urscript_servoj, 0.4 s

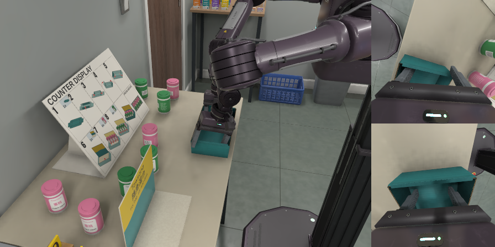R joints 83 26 -120 96 -48 -6 68, 420 -62 15, 0 17 -98, -100 0 0, 76. L joints 82 30 -116 107 -64 -31 96, 424 127 40, 26 9 -96, 90 33 28, 90. Torso joints 841. Base. Camera 295 966 712, 20 -80 -57, -97 -24 0
servoj([1.4503, 0.4507, -2.0963, 1.6756, -0.8405, -0.1031, 1.1873]) # right
rq_move(79) # right
servoj([1.4283, 0.5233, -2.0261, 1.8655, -1.1189, -0.5490, 1.6692]) # left
rq_move(47) # left
set_torso([0.841])
set_base([0.000, 0.000, 0.0000])

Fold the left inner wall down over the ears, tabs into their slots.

servoj([1.4267, 0.4415, -2.1077, 1.6500, -0.8193, -0.1059, 1.1719]) # right
rq_move(78) # right
servoj([1.4133, 0.4296, -2.0793, 1.9291, -1.2412, -0.8041, 1.9121]) # left
rq_move(48) # left
set_base([0.000, 0.000, 0.0004])
